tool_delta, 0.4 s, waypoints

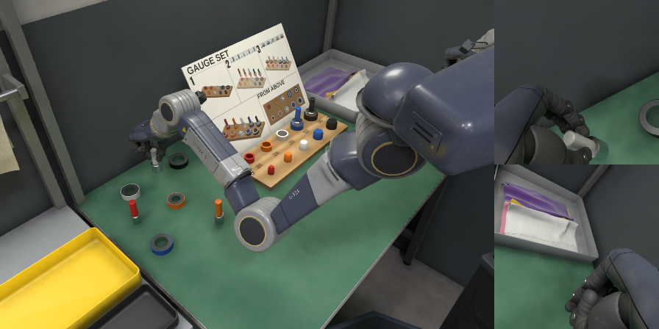R 571 570 1031, -3 100 8, -32 -9 94, 0, tips 21 44 80, 17 48 124, 6 43 74, -10 40 66, -22 39 60. L -240 661 810, -6 100 4, 83 7 -56, 9, tips 15 -34 124, 24 -57 125, 6 -58 125, -10 -42 57, -22 -41 52. Base. Camera 1602, 0 65 76, 100 0 0

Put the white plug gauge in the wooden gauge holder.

R500500500t500500501i500500500m500500500r500500500l499500501 L529545453500501510491t500487496i499505498m499508496r499499499l500500500 B500500500
